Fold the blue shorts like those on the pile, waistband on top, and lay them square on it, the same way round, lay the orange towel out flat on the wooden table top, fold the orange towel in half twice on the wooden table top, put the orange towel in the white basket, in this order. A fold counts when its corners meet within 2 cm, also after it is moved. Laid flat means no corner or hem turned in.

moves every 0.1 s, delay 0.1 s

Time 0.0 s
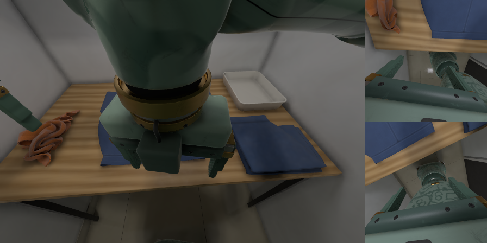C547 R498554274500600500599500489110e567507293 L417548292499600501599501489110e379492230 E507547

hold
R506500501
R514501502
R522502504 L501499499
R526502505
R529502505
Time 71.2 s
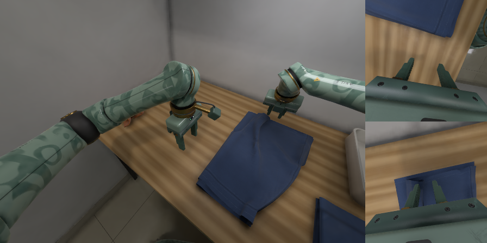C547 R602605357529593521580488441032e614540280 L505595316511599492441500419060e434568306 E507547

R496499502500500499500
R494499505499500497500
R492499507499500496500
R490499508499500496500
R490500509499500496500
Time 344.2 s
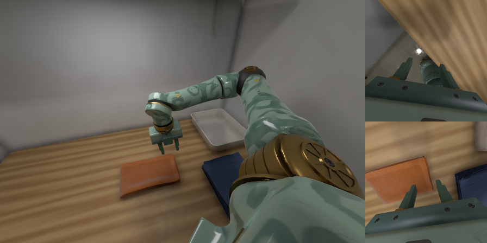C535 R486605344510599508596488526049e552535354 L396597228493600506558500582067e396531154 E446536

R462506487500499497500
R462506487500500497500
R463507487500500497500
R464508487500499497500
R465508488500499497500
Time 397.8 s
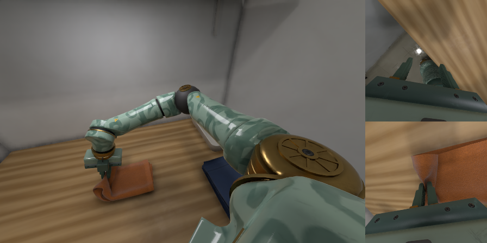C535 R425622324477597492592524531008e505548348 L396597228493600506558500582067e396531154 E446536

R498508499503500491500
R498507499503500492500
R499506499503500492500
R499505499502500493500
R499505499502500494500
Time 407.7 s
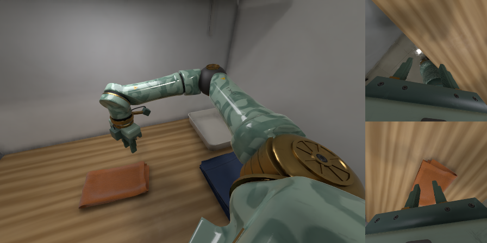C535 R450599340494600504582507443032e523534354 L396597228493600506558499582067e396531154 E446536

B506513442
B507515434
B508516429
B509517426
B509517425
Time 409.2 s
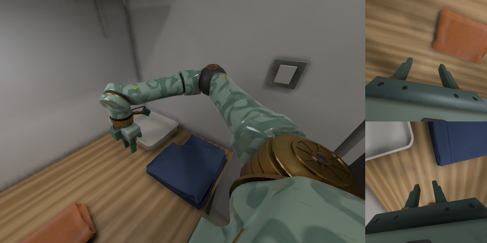C535 R450599340494600504582507443032e523534354 L396597228493600506558500582067e397531154 E446536

hold
hold
E505500
E524502
E555505
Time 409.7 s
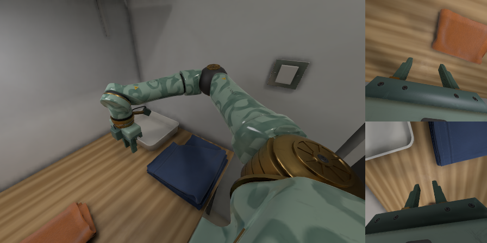C535 R451599341495600504581507442032e525534353 L396597229493600506559500581067e395531155 E446536

E589508
E617510
E633511
E634511
E620510
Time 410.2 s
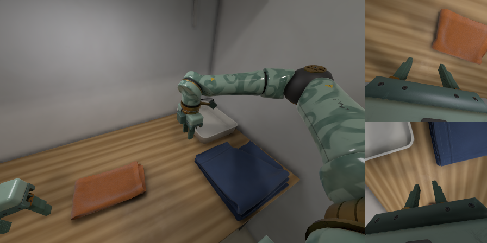C537 R506598352497600506546507412032e577533331 L407597277496600508589500546067e373530210 E473538

E592508
E555505
hold
hold
hold
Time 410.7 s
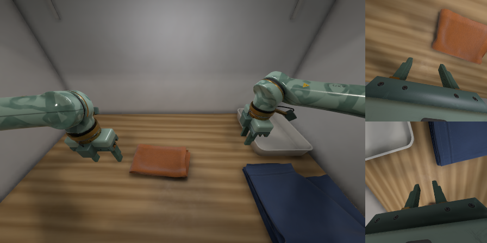C540 R561597338500600507501507400032e615532286 L439596316500600509600499501067e379529271 E500540

hold
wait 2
L504500502500499500500
L509502504500497501497
L513503506500496501500
L515503507500495501500
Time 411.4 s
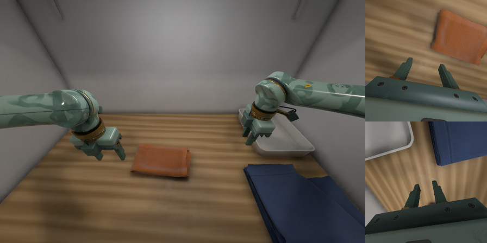C540 R562597337500600507501507400032e616532285 L441596317500600509600500503065e381529274 E500540

L517504508499494501500
L520505509499494501497
L522505511500493501500
L523506512500492501497
L525507512500492501500
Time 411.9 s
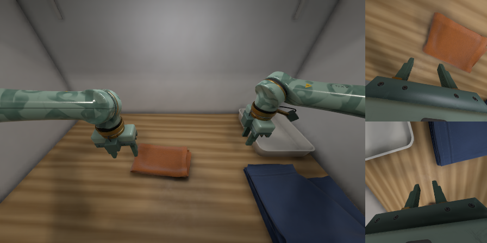C540 R562597337500600507501507400032e615532285 L450599322497600508599502512061e391527285 E500540

L526508513500491501500
L527508514499491501500
L527509514499491501495
L528509515500490501500
L529509515500490501500
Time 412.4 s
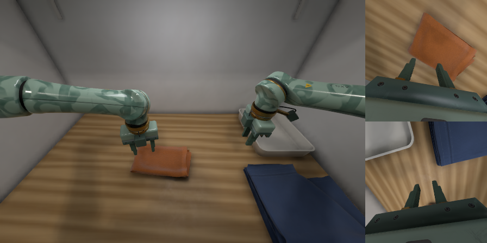C540 R562597337500600507501507400032e615532285 L464603329493600505596505528053e408527296 E500540

L529510514500491501500
L528511515500491501495
L527511515499490501500
L527511515499490501500
L527511515500491501500
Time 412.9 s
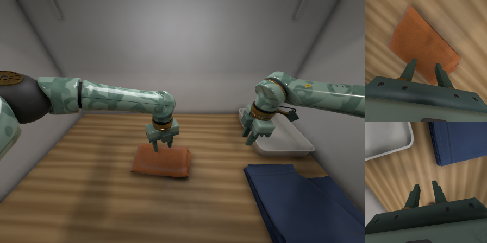C540 R562597337500600507501507400032e615532285 L479609338490599502589508546048e427531303 E500540

L525511514500491501496
L523512513500492500500
L522511513500492500500
L520510512500493500500
L519509511500493500497
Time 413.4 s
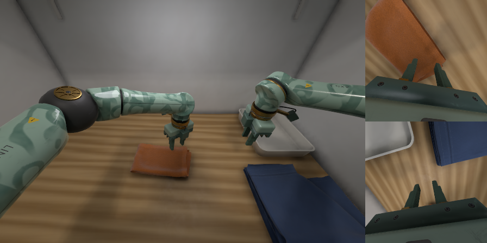C540 R562597337500600507501507400032e615532285 L494616347488599498578511562044e447539305 E500540

L517508510500494501500
L515508509500495501500
L511507508500496500500
L508505506500497500500
L505502503
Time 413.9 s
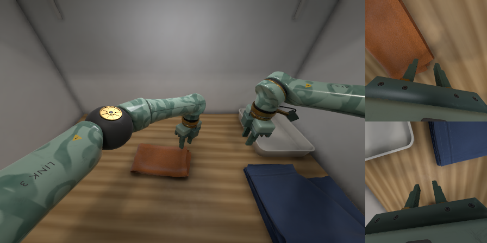C540 R562597337500600507501507400032e615532285 L502621351488599495571512569041e464548301 E500540

hold
hold
hold
hold
L497504502
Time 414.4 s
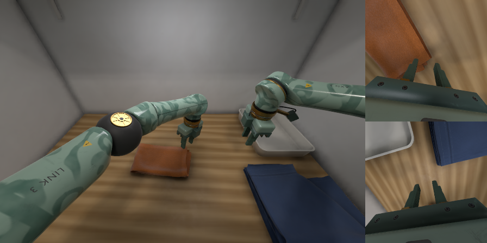C540 R562597337500600507501507400032e615532285 L504622353488599495570512570041e467550300 E500540

L495509505
L497512504
L500512502
L500511500
L500509499
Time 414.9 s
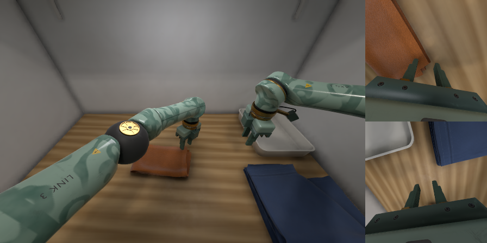C540 R562597337500600507501507400032e615532285 L503626354488599495570512570041e472555297 E500540

L500506500
L501504500
L500502500
Le498500501
hold
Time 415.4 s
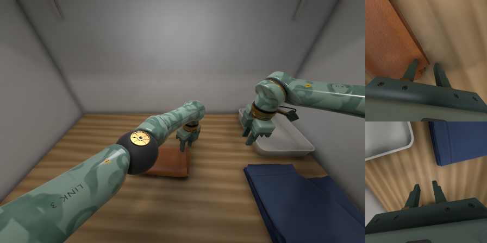C540 R562597337500600507501507400032e615532285 L503630354488599495570512570041e476559295 E500540

hold
L500500499500499500495
L499500498500499500491
L498500498
L498500498501500500496
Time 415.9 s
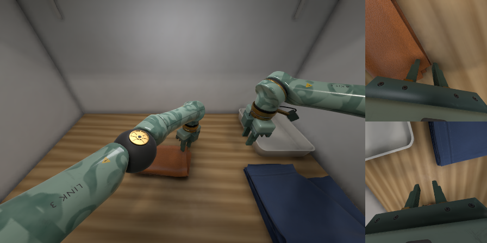C540 R562597337500600507501507400032e615532285 L503630354487599494569513571032e474558296 E500540

L498500498
L498500498500500499493
L498500497
L498500498500500500497
L498500498
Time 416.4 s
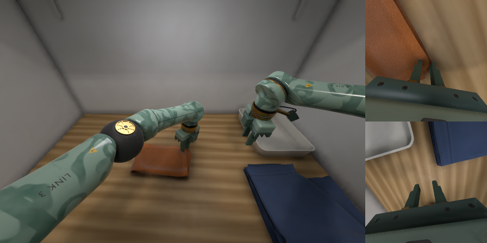C540 R562597337500600507501507400032e615532285 L502629353488599495569512571021e467555299 E500540

L498499498500500500496
L498500498
L498500498500500500496
L498500498
L498500498500500500497
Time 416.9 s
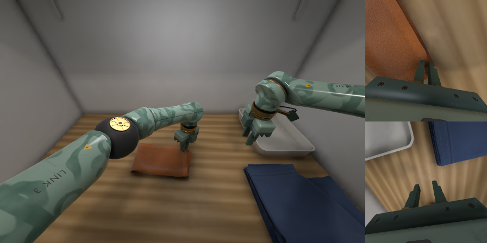C540 R562597337500600507501507400032e615532285 L501629352487599495569512571010e465553301 E500540

L498500498
L498499498
L498499498
hold
L499500499500500500495
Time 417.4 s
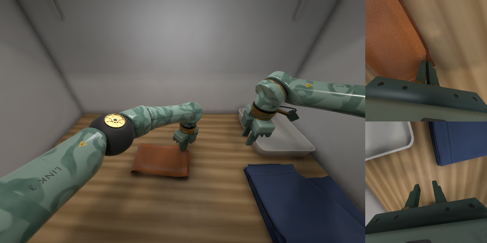C540 R562597337500600507501507400032e615532285 L500629351487599495570512571005e462552301 E500540

hold
hold
L498494499500502499500
L496488498501503499500
L495485498501504500500
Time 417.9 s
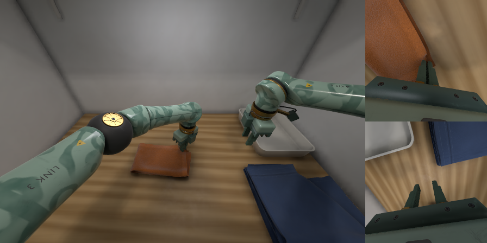C540 R562597337500600507501507400032e615532285 L499628351488599495570512570003e460551302 E500540

L495484498501505500500
L495484498501505499500
L494483498501505499500
L493483498501505500500
L493484497501506500500
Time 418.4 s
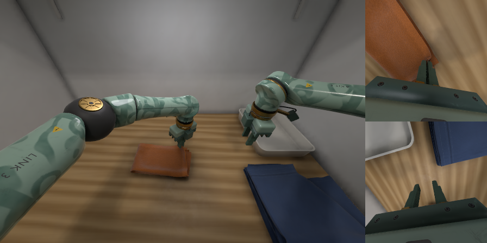C540 R562597337500600507501507400032e615532285 L497620350489599499576509564003e452543304 E500540

L492484497501507499500
L492484498501509499500
L491485498501511499500
L490486498501513500500
L489486498500514499500
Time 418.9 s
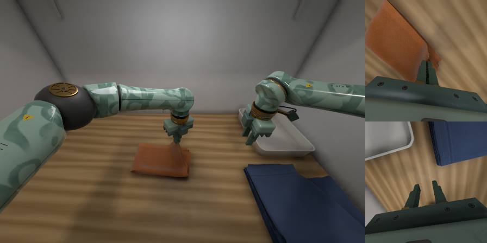C540 R562597337500600507501507400032e615532285 L492611349490599503585507552003e443536305 E500540

L489485498500514499500
L488485497501514499500
L488486497501514499500
L487486498501514499500
L486486498501515499500
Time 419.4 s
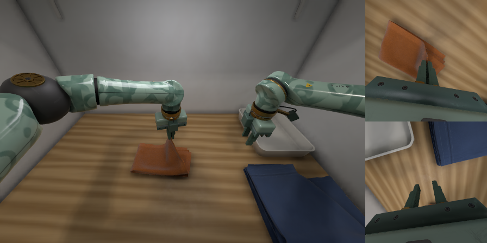C540 R562597337500600507501507400032e615532285 L486604348493600507596505528003e433532304 E500540

L486487497501516499500
L486489497502516499500
L486489497502516499500
L486489497501515499500
L486490498501516500500
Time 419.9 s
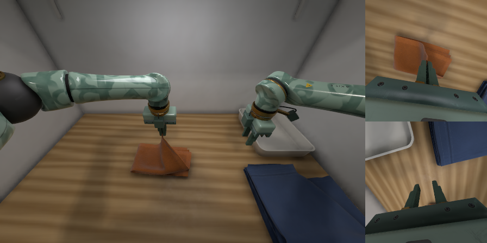C540 R562597337500600507501507400032e616532285 L479597347498599511600503498003e420530301 E500540

L486491498501516501500
L486492497500516501500
L485492497500517502500
L485492497500517502500
L485492497500516502500
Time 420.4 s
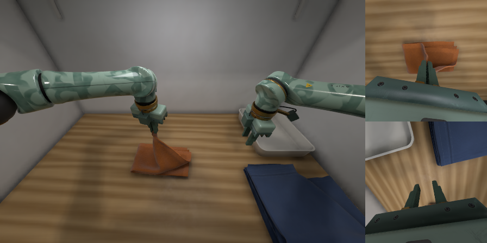C540 R562597337500600507501507400032e615532285 L472593346500599513596503471003e411530298 E500540

R497500500 L485493497500516503500
R493501502 L485493497501517503500
R489501503499500500500 L485493497501517502500
R487502504 L485494497500516502500
R484503505499500501500 L486494498500516502500
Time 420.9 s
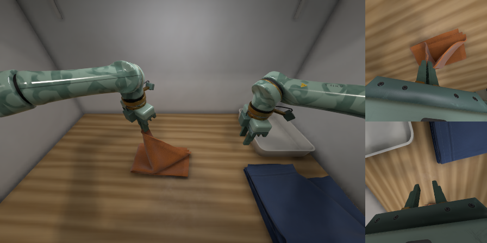C540 R560597338500600506501506400032e613532287 L463589344500599514581508443003e404531294 E500540

R482503505498500501500 L486495498500516503500
R480504506498500501500 L486495497500516503500
R478505506498500501500 L486495497500516502500
R477506507498500501500 L486496497500516502500
R476506507498500501500 L487496497500516502500
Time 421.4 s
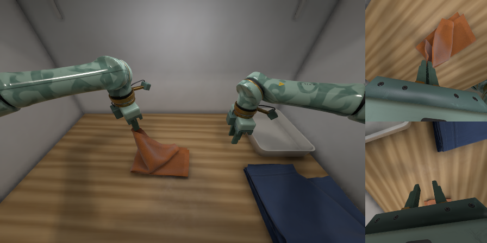C540 R550600341499600503501503400032e605534294 L455586343500599513560511421003e398532291 E500540

R475508507498500501500 L487496497501515502500
R474508508498500501500 L488497497501515502500
R473508508498500501500 L488498497500515503500
R473509508498500501500 L488499497500514503500
R473509508498500501500 L489498497500514502500
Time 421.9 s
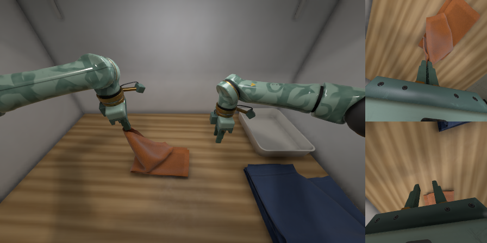C540 R535604345497600498500498400032e592537301 L448584341500599514531513406003e393534287 E500540

R473510508498500501500 L489498497500514502500
R474510508498499501500 L490498497500514502500
R475511508498499501500 L491498498500513502500
R476511507 L491498498500512502500
R477511507499500500500 L491499497500512502500
